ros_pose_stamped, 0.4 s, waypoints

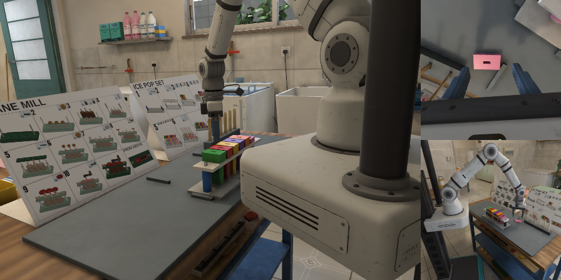R 600 -23 902, 0 -1 -100, -88 47 0, 68. Base. Camera -287 516 1171, 83 -49 -26, -52 -86 -5
pose: {position: {x: 0.5998, y: -0.0230, z: 0.9020}, orientation: {x: 0.515, y: -0.857, z: 0.001, w: 0.003}}
gripper: {position: 0.0680}
base: {forward: 0.0000, left: 0.0000, turn_left: 0.000}

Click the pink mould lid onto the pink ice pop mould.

pose: {position: {x: 0.6094, y: -0.0237, z: 0.8794}, orientation: {x: 0.468, y: -0.884, z: 0.002, w: 0.002}}
gripper: {position: 0.0673}
